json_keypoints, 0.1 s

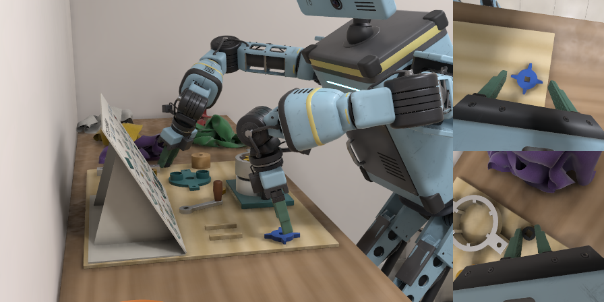R 567 -326 24, 30 -41 -86, -81 -59 0, 26. L 476 303 51, -25 7 -96, 28 96 0, 86. Base. Camera 1023 1486 536, -33 -91 -25, -94 34 -1
{"right": {"points": [531.4, -277.5, 128.0, 585.5, -313.0, 24.4, 548.4, -339.9, 24.4]}, "left": {"points": [506.2, 293.9, 166.6, 490.9, 353.7, 50.9, 461.2, 252.0, 50.8]}, "base": [0.0, 0.0, 0.000]}

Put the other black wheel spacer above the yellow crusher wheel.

{"right": {"points": [526.4, -271.5, 139.0, 571.9, -312.6, 35.4, 556.2, -325.0, 35.4]}, "left": {"points": [506.6, 293.5, 166.6, 491.2, 353.3, 50.8, 461.5, 251.7, 50.7]}, "base": [0.1, 0.2, 0.000]}
